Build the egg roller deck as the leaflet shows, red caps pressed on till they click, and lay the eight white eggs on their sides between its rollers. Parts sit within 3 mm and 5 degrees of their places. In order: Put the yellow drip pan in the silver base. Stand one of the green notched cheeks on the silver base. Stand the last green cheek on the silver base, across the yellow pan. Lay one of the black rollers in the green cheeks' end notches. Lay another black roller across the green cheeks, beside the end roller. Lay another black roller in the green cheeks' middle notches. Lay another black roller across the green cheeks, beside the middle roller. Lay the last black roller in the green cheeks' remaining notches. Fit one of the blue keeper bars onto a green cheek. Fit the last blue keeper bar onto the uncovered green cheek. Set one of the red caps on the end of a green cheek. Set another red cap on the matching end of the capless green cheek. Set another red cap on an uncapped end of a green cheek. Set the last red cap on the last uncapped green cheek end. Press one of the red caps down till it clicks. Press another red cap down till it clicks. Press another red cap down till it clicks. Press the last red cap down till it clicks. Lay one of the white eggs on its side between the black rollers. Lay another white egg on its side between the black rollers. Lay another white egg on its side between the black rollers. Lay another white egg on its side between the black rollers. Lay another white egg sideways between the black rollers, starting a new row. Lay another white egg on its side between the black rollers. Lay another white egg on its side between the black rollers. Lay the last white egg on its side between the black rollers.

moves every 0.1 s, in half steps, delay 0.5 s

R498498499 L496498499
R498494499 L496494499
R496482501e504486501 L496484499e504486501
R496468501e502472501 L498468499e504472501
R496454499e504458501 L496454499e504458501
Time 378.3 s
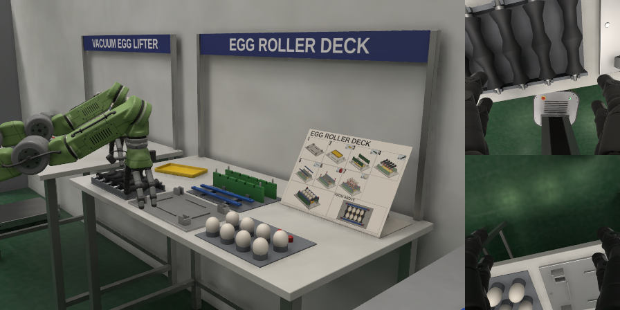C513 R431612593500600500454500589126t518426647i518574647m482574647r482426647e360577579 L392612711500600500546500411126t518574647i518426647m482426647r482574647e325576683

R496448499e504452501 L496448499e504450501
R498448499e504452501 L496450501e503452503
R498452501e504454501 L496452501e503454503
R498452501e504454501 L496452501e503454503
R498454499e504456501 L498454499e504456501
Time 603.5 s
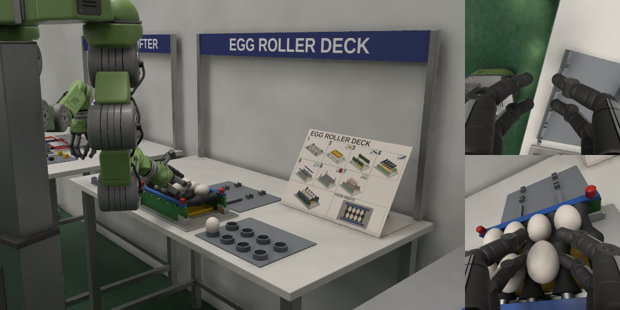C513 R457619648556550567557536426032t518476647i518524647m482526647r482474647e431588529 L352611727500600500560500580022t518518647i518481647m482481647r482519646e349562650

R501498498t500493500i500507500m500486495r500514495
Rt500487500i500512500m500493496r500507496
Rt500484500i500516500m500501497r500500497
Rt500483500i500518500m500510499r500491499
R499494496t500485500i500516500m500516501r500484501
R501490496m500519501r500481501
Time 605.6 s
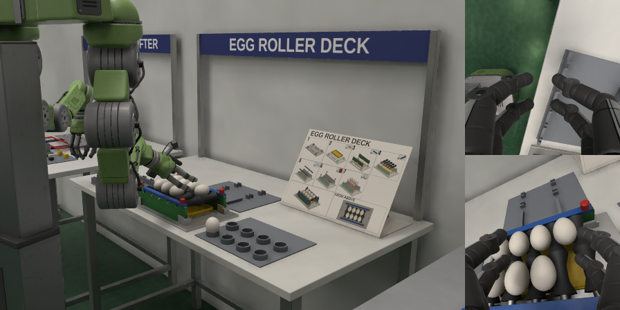C513 R460609645554555564552538423076t518455646i518547646m482546646r482453646e430585528 L352611727500600500560500580022t518518647i518481647m482481647r482519646e349562651

R548494468470522556500t500501500i500498500m500498500r500502500
R557496460468524553500t500504500i500495500m500494500r500506500
R564498449469526552500t500501500i500501500m500501500r500499500
R565500446468528553500t500500501i500501500
R562504443469528552500t500498500
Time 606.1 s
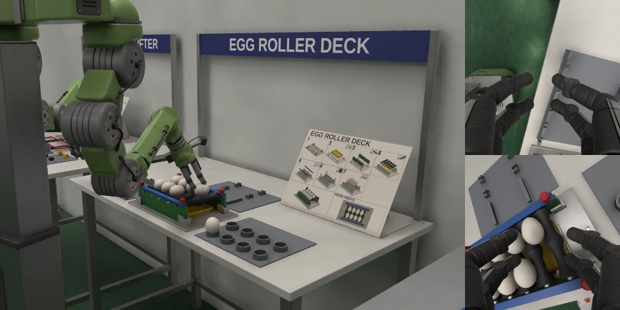C513 R472609635527587541519537409054t518465646i518535646m482535646r482465646e429580541 L352611727500600500560500580022t518518647i518481647m482481647r482519646e349562651

R555510438473532551500t500499500
R546520432481538547500
R536532415491544541500
R527544397501546534500
R512554389512546524500
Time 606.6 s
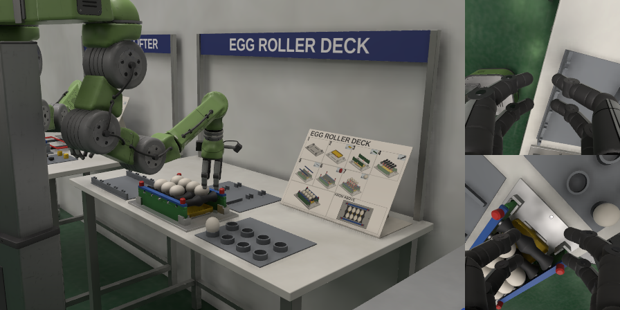C513 R486609622487598514485512402052t518466647i518534646m482534646r482466646e444568558 L352611727500600500560500580022t518518647i518481647m482481647r482519646e349562650

R503558399517542515500
R494564438512526508500
R489568480
R485564508
R481556515
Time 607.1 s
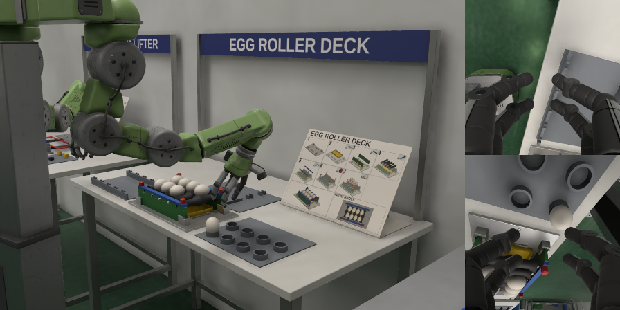C513 R494618600459589522448497415053t518465647i518534646m482534646r482465646e450568552 L352611727500600500560500580022t518518647i518481647m482481647r482519646e349562650

R482542514
R483530508
R489514503
hold
hold
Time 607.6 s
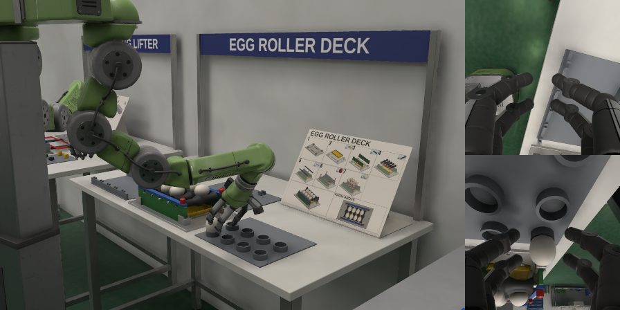C513 R491635594459586531438499421053t518465647i518535646m482534646r482465646e445578548 L352611727500600500560500580022t518518647i518481647m482481647r482519646e349562651

hold
hold
hold
hold
hold
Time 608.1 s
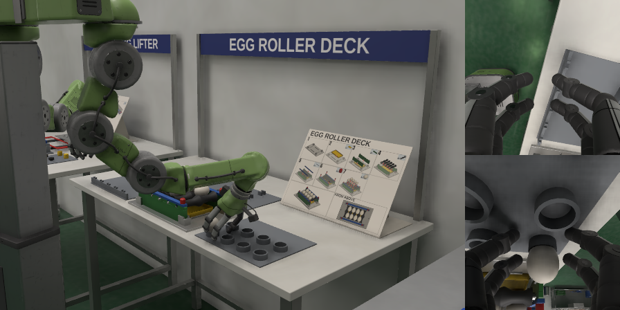C513 R489639596460586531438500421053t518465647i518535646m482534646r482465646e443580547 L352611726500600500560500580022t518518647i518481647m482481647r482519646e349562650

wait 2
R496498501t500503500i500498500m500497500r500502500
Rt500509500i500492500m500492500r500508500
R496498501t500502500i500497500m500497500r500503500
Rt500507498i500490498m500490498r500510498
Rt500504500i500497500m500497500r500503500
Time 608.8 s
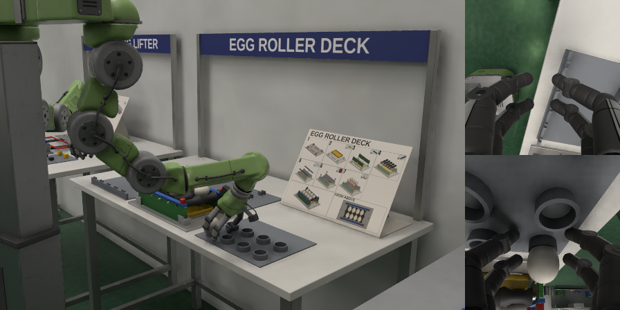C513 R489639596460586531438500421053t518465647i518535646m482534646r482465646e443580547 L352611726500600500560500580022t518518647i518481647m482481647r482519646e349562650

R501496498i500496500m500501500r500504500
R501474498t500501500i500498500m500496500
R501452498t500505498i500490497m500487497r500512497
R499436502t500511496i500482494m500478494r500519494
R499432510498498499500t500511496m500479493r500521493
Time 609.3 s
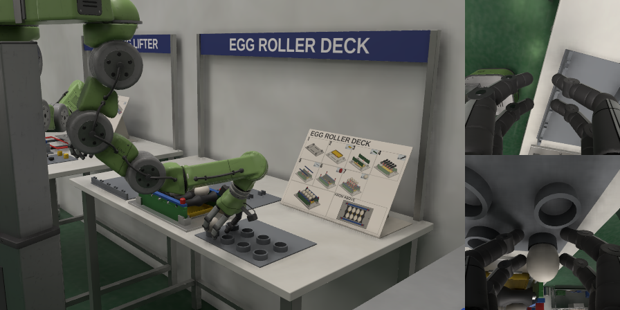C513 R488638596460586531438500421036t518474646i518526645m482528646r482472646e442581547 L352611726500600500560500580022t518518647i518481647m482481647r482519646e349562650

R499434533492486492500t500506498i500491497m500481494r500519494
R499440556485472481500t500491503i500513505m500498500r500503500
R494444573485460471500t500490504m500497501r500504501
R487448577490456462500r500505501
R477456568500456454500m500495500r500506500e478484519 Le499502502
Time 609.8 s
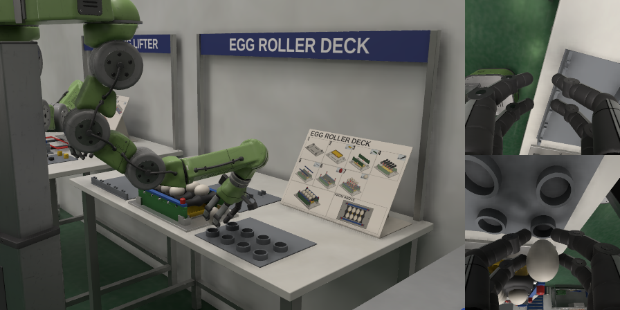C513 R488626597460586531439500421011t518484643i518511641m482526646r482473646e443576547 L352611726500600500560500580022t518518647i518481647m482481647r482519646e349562650

R470466556510458451500m500494499r500507499
R463480544517462449500m500493499r500508499
R462490539521466448500r500508498
R464500533523468448500m500492498
R465504530525468449500m500491498r500509497
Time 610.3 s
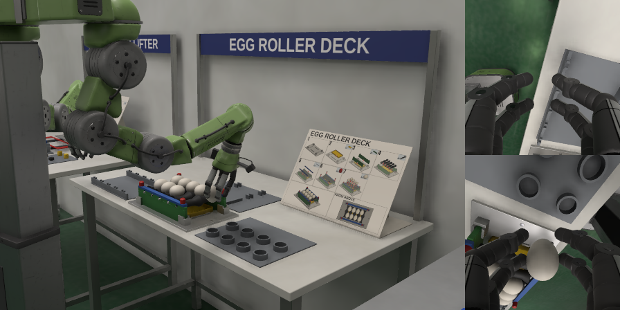C513 R487613614480597511468505405031t518476646i518524646m482528648r482472648e444569555 L352611727500600500560500580022t518518647i518481647m482481647r482519646e349562650

R463506527525470447500
R461506527526472445500m500490497r500510497
R460508524524474444500
R458508524524476444500m500489497r500510497
R458510525525476447500m500488497r500511497
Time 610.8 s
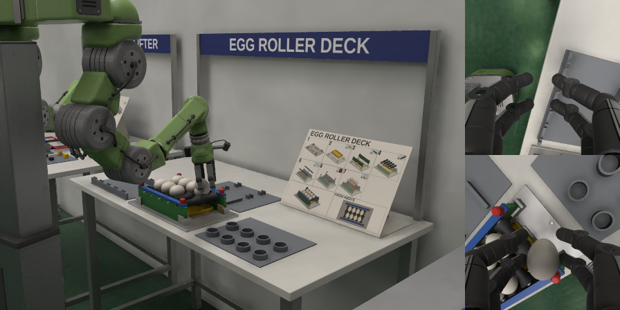C513 R478611626521594528508527404032t518476646i518524646m482528648r482473648e430577544 L352611726500600500560500580022t518518647i518481647m482481647r482519646e349562651

R459510526522478450500
R469508520518482459500r500512496
R477506514514486471500m500487496
R488504505508492486500m500486496r500513496
hold
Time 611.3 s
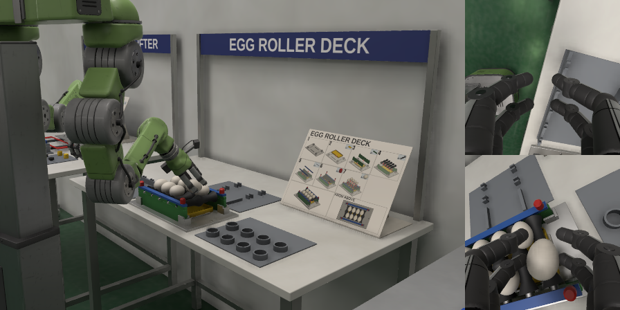C513 R469612634553566554544532416032t518476646i518524646m482527647r482473647e427583525 L352611726500600500560500580022t518518647i518481647m482481647r482519646e349562651

Rm500486496r500514496
hold
Rm500485496r500515496
hold
R501500496501500498500m500484496r500516496
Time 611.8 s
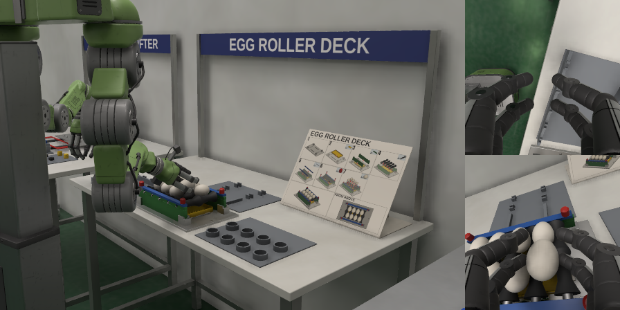C513 R464612638559548565559528425032t518476646i518524646m482527647r482473647e430585520 L352611727500600500560500580022t518518647i518481647m482481647r482519646e349562651

R499504496503496497500
R498506493503494497500r500517495
R498508493505494497500m500483495
R500510494505494497500r500518495
R501518496503496497500r500519495
R501522496m500482495
R499522498
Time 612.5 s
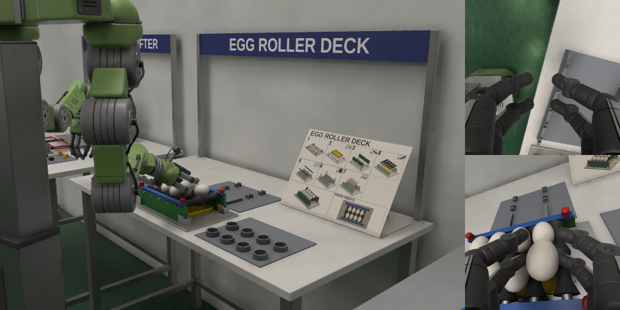C513 R464613638559546567562528426032t518476646i518524646m482526647r482473647e430585518 L352611727500600500560500580022t518518647i518481647m482481647r482519646e349562651

R499516498r500520494
Rm500481495
R501502496r500521494
Rm500480495
hold
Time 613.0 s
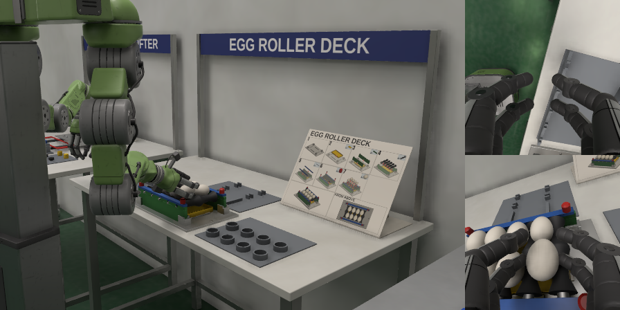C513 R463618637558543569564529429032t518476646i518524646m482526647r482473647e430586517 L352611727500600500560500580022t518518647i518481647m482481647r482519646e349562651

Rr500522493
Rt500495500i500505500m500485495r500517494
Rt500489500i500511500m500491496r500510495
R499500498502500499500t500484500i500516500m500499497r500503497
Rt500483500i500518500m500507498r500494498
R501498496t500483500i500518500m500516500r500486500
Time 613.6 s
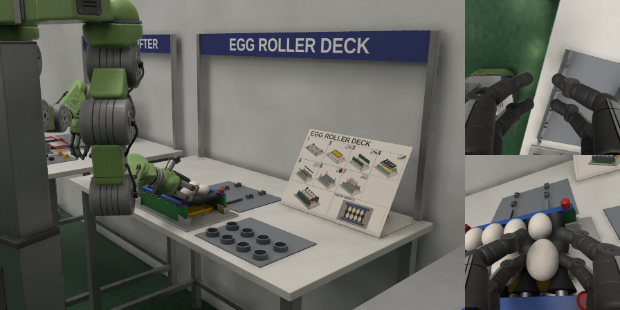C513 R463619637558544569564528429032t518476646i518524646m482526647r482473647e430586517 L352611727500600500560500580022t518518647i518481647m482481647r482519646e349562651

R501492496m500519501r500482501
R501484496m500518501r500482501
R504474495r500488501
R506468493
R505462491r500497500
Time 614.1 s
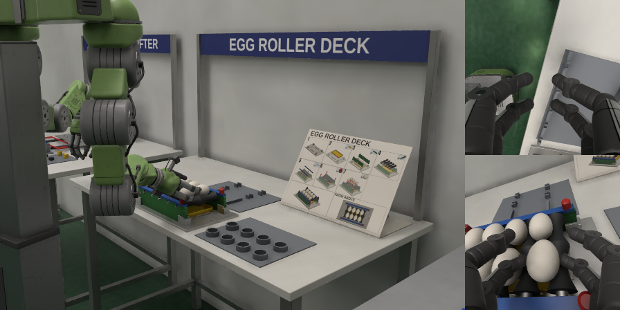C513 R463619637558543570565528429073t518455647i518544647m482533645r482468645e430586516 L352611727500600500560500580022t518518647i518481647m482481647r482519646e349562651

R500460492498500499500
R489460495492500500500
R471464498485500500500
R451474497473500501500
R434482498465500500500
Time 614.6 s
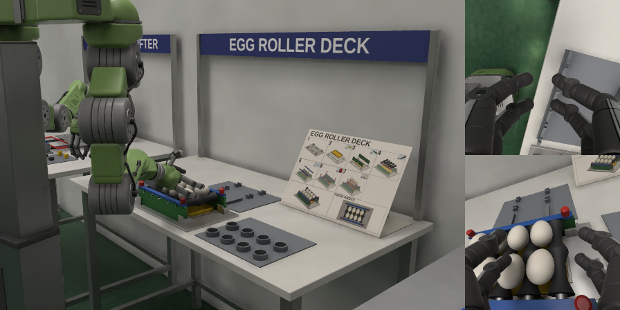C513 R464612636558543570565529429086t518449646i518551646m482550646r482450647e430584515 L352611727500600500560500580022t518518647i518481647m482481647r482519646e349562651

R428486498462500502500
R434488498466500503500
R447490496472500503500
R464492496481500501500
R482496497489500501500
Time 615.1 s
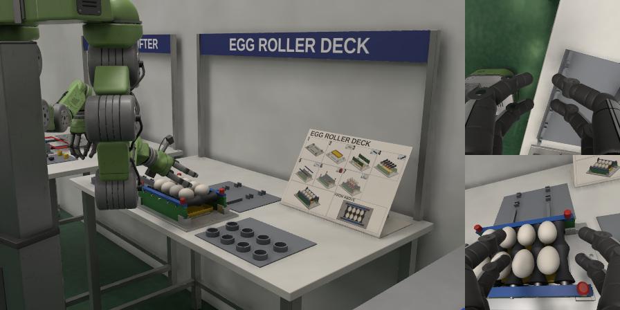C513 R455605635558554561565516425086t518449646i518551646m482551646r482449646e433582522 L352611726500600500560500580022t518518647i518481647m482481647r482519646e349562651

hold
hold
hold
hold
hold
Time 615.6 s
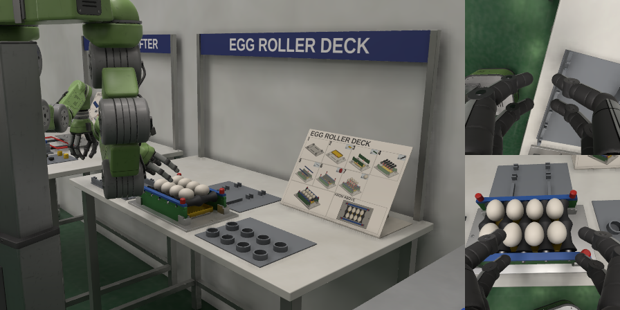C513 R443603635557566548565500424086t518449646i518551646m482551646r482449646e432580534 L352611727500600500560500580022t518518647i518481647m482481647r482519646e349562651

R503500497
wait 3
R503504518t500506500i500495500m500495500r500505500
R504510538t500511500i500490500m500489500r500511500
R504514551t500512500i500488500m500487500r500513500
R504514553i500488500m500487500r500512500
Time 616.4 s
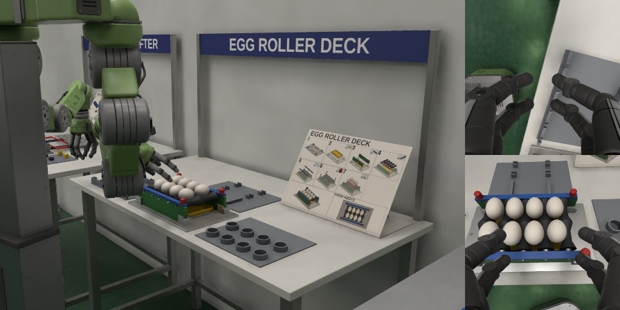C513 R443603635557567548565500424086t518449646i518551646m482551646r482449646e432580534 L352611727500600500560500580022t518518647i518481647m482481647r482519646e349562651

R506514552t500504500i500488500m500488500r500512500
R507514550t500507500i500488500m500488500r500512500
R505514549502500499500t500511500i500488500m500488500r500512500
R504514547t500512500i500488500m500489500r500512500
R504514538t500512500i500488500m500489500r500512500
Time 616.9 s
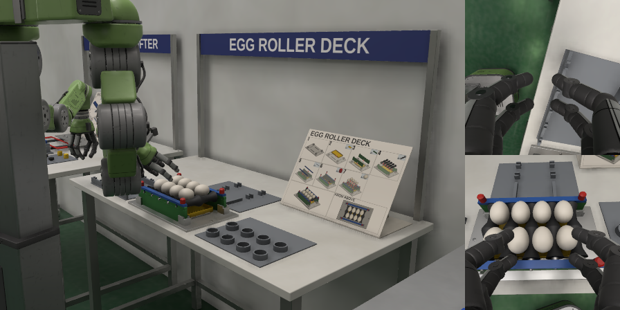C513 R444606645557567548564500423063t518461646i518540646m482538646r482461646e429582542 L352611727500600500560500580022t518518647i518481647m482481647r482519646e349562651

R503514526t500512500i500489500m500490500r500510500
R501512511t500510500i500495500m500496500r500505500
R500512500t500505500i500496500m500496500r500503500
R501514498t500502499i500496499m500497499r500504499
R501514498t500505498i500490497m500490497r500510497
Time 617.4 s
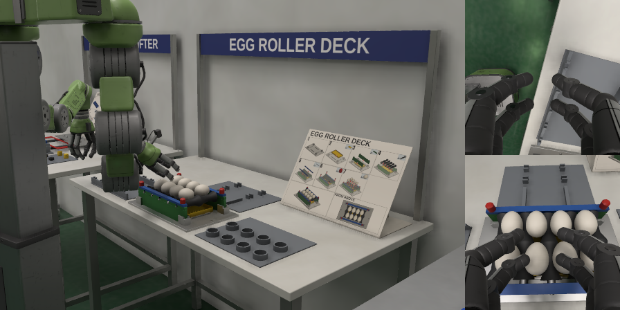C513 R446610658558566548564499423031t518475647i518522647m482522646r482479647e426582554 L352611727500600500560500580022t518518647i518481647m482481647r482519646e349562650

R501510498t500501500i500498500m500499500r500502500
R502504499t500504499i500496498m500496498r500504498
Rt500498501i500505501m500503501r500496501
R502502499i500504501m500504502r500495501
R502492499r500495502
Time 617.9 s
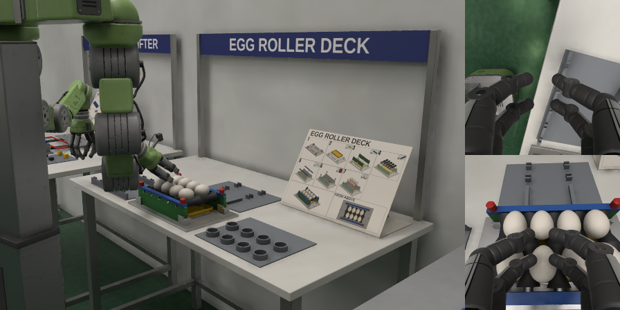C513 R446614660557566548564500423012t518485646i518513646m482513645r482487646e426583555 L352611726500600500560500580022t518518647i518481647m482481647r482519646e349562650

R503482503m500504502r500498501
R508480525m500501500
R512486547m500499500r500501500
R514494560
R513500564
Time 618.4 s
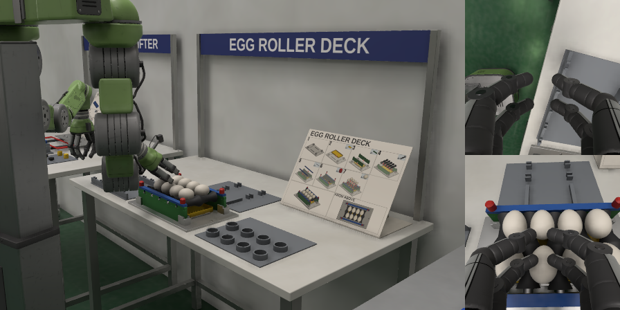C513 R446614660557566548564500424013t518485646i518514646m482515647r482485646e426583555 L352611727500600500560500580022t518518647i518481647m482481647r482519646e349562650

R515506564
R515510558
R509512534
R504514509
R502510499
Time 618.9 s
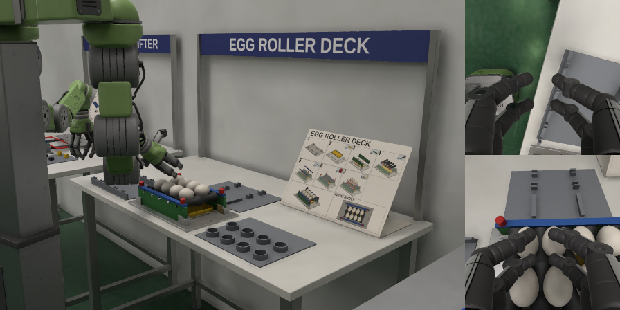C513 R449612673558566548564500423014t518485646i518515646m482515647r482485647e425581567 L352611727500600500560500580022t518518647i518481647m482481647r482519646e349562650

R504504499
R508502502
R507498504
R503490503m500500499
R504480495
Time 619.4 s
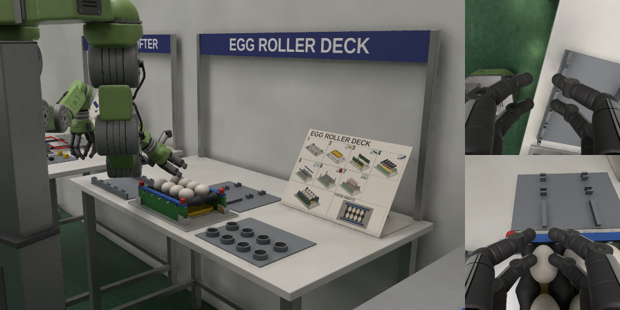C513 R451615681558566548564500423014t518485646i518515646m482515647r482485647e425580574 L352611727500600500560500580022t518518647i518481647m482481647r482519646e349562650

R513476475
R527482456
R534496445
R531508448m500500501
R519518468
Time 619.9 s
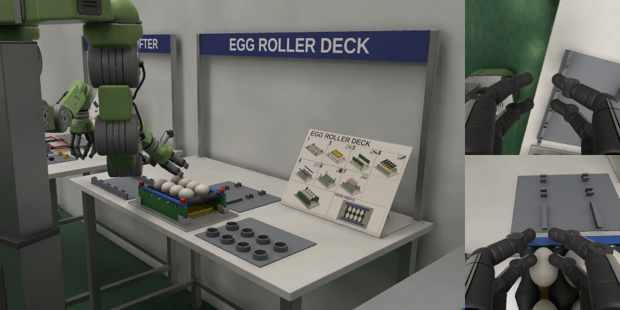C513 R453614682557566548564500424014t518485646i518515646m482515646r482485647e425579575 L352611727500600500560500580022t518518647i518481647m482481647r482519646e349562650

R508518488
R502510499
R502502501
R502500501
R502498499m500499499
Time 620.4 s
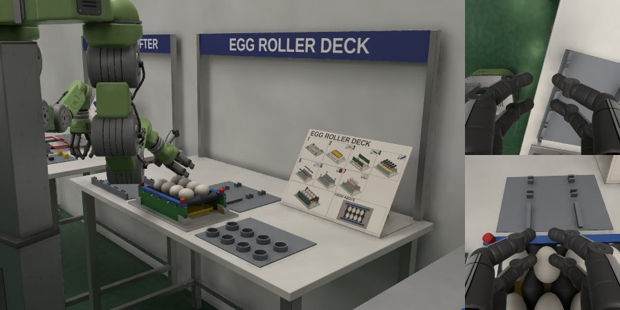C513 R459613671557566548565500424014t518485646i518515646m482515647r482485647e428582564 L352611726500600500560500580022t518518647i518481647m482481647r482519646e349562650

R502490499
R502482492
R505480460
R510486422
R512494399
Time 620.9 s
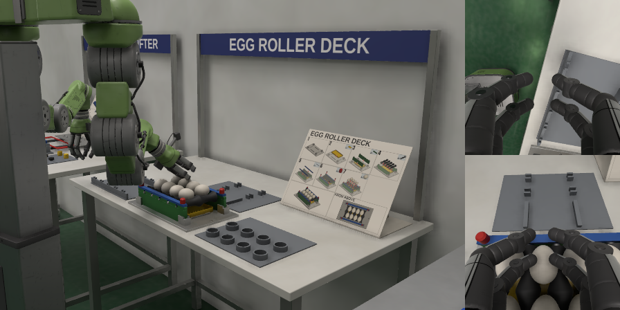C513 R460615672557566548564500424014t518485646i518515646m482516647r482485647e428582565 L352611727500600500560500580022t518518647i518481647m482481647r482519646e349562650

R512498397
R514506400
R513514408
R509518440
R503518476
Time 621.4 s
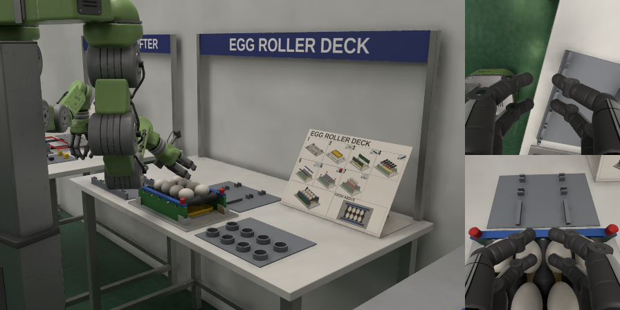C513 R461612659557566549565500424014t518485646i518515646m482514646r482485647e429583552 L352611727500600500560500580022t518518647i518481647m482481647r482519646e349562650

R498512493
R495504495
R494502492
R494500490
R496492493
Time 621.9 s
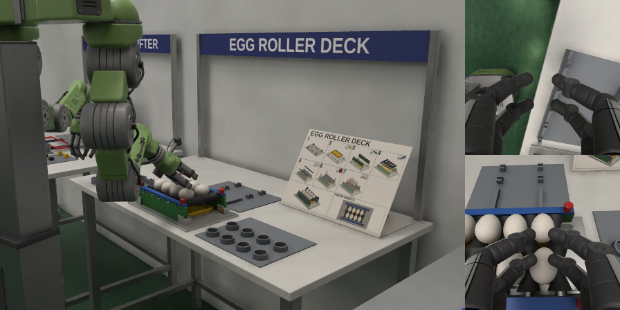C513 R463615641557566549565500424014t518485646i518515646m482514646r482485647e429584534 L352611726500600500560500580022t518518647i518481647m482481647r482519646e349562651

R499484496
R501484498
hold
hold
hold
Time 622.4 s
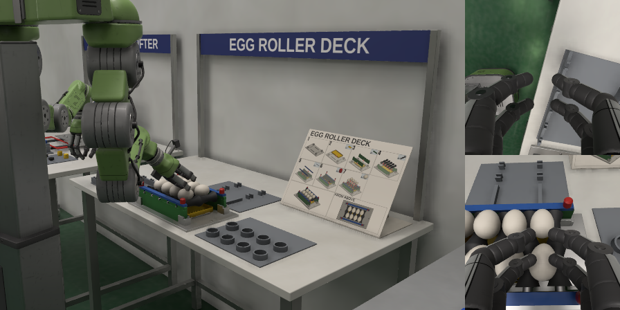C513 R462615640557566548564500424014t518485646i518515646m482515646r482484647e430583533 L352611726500600500560500580022t518518647i518481647m482481647r482519646e349562651

R484484491
R464468486
R439460479
R424464475
R430472476
R449480483
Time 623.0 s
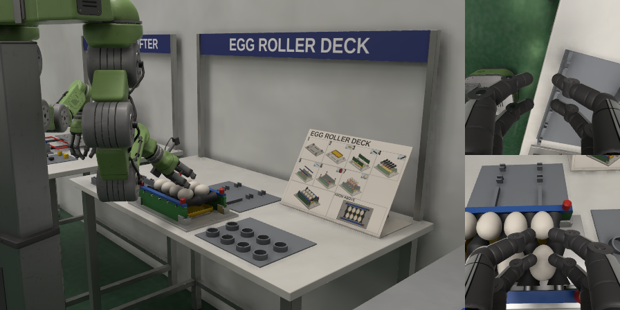C513 R462612640557566548564500423014t518485646i518515646m482515646r482485647e430583533 L352611727500600500560500580022t518518647i518481647m482481647r482519646e349562651

R474490491
R491496495
hold
hold
R500486494t500497500i500504500m500504500r500497499
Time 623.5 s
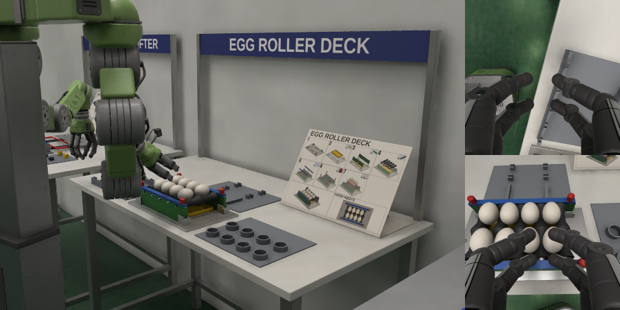C513 R445604635557566549565500424014t518485646i518515646m482515646r482485647e432580533 L352611726500600500560500580022t518518647i518481647m482481647r482519646e349562651

R501476490t500491500i500509500m500509500r500491499
R501472488t500486500i500514500m500514500r500486500
R503476490t500483500i500517500m500517500r500483500
R502486492t500485500i500516500m500516500r500484500
R501494496t500491500
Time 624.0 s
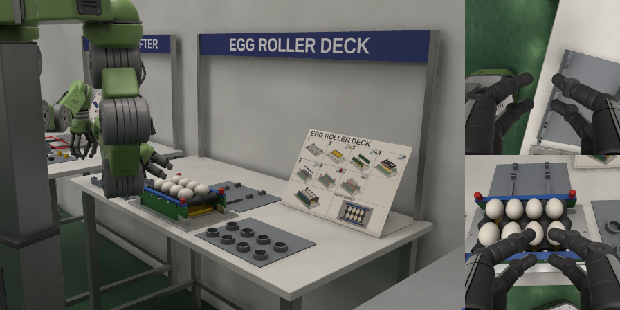C513 R443603635557566548564500423014t518485646i518515646m482515646r482485647e432580534 L352611727500600500560500580022t518518647i518481647m482481647r482519646e349562651

hold
hold
hold
hold
hold
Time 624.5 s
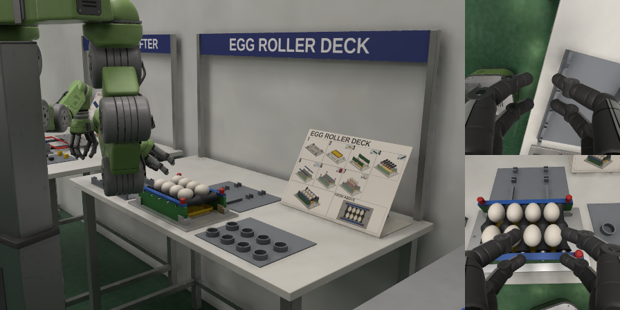C513 R444598633557566548565500424054t518464646i518534646m482534646r482466646e432579533 L352611727500600500560500580022t518518647i518481647m482481647r482519646e349562651

hold
hold
hold
hold
hold
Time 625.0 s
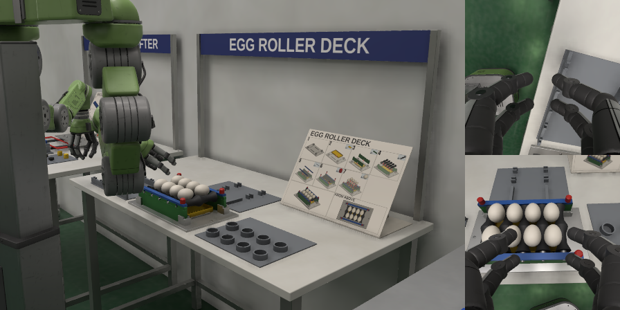C513 R443598633557566548564500424059t518462646i518538646m482538646r482462646e432579533 L352611727500600500560500580022t518518647i518481647m482481647r482519646e349562651

hold
hold
hold
hold
hold
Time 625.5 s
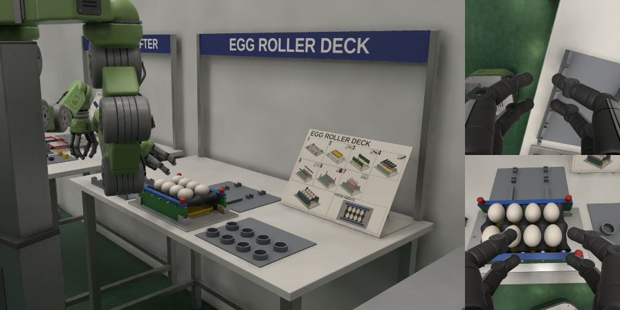C513 R444598633557566548564500424059t518462646i518538646m482538646r482462646e432579533 L352611727500600500560500580022t518518647i518481647m482481647r482519646e349562651

done
